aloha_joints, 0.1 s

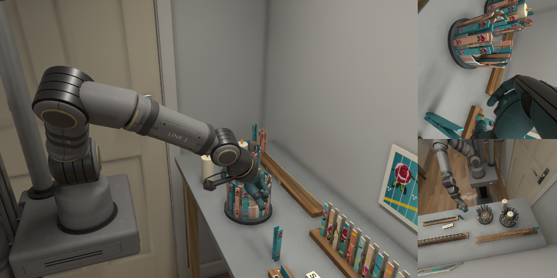R joints 92 37 74 117 -26 21 -79, 481 -165 140, 34 -44 -83, 56 80 -20, 15, tips 14 19 90, 14 58 91, 5 37 62. Torso joints 586. Base. Camera 158 -752 634, 27 86 -43, 95 -30 -2
[1.601, 0.640, 1.284, 2.043, -0.459, 0.375, -1.373, 0.19, 0.014, 0.019, 0.090, 0.014, 0.058, 0.091, 0.005, 0.037, 0.062, 0.586, 0.000, 0.000, 0.000]

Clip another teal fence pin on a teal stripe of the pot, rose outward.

[1.476, 0.933, 1.281, 1.686, -0.460, 0.894, -1.635, 0.19, 0.014, 0.020, 0.090, 0.013, 0.059, 0.091, 0.005, 0.036, 0.062, 0.586, 0.000, 0.000, 0.000]
